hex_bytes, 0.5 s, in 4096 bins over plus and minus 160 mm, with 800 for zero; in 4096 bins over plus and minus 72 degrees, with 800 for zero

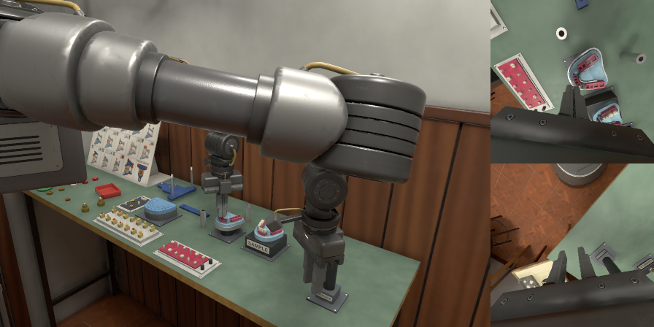R 142 449 583, 0 100 1, -31 -1 95, 23. L -57 494 953, 0 100 0, 95 0 31, 1. Base. Camera 587, 1 34 94, 100 -2 0

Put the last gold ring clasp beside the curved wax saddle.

800800800800800800CB68F18B38097FD7FE1DAFFF800800800
